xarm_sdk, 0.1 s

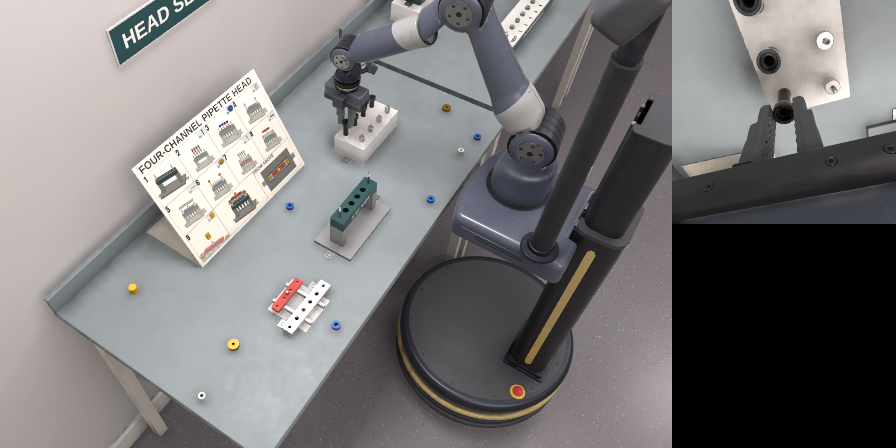R 542 73 108, 0 0 -100, -100 -1 0, 20. Base. Camera -124 1115 1262, 34 -51 -79, -83 -56 1
arm.set_servo_cartesian([541.8, 73.3, 108.4, -179.9, -0.2, -89.2])
arm.set_gripper_position(157)
base.move(0.0, 0.0, 0.0)

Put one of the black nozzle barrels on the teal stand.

arm.set_servo_cartesian([540.1, 75.7, 146.5, -179.9, -0.2, -89.2])
arm.set_gripper_position(119)
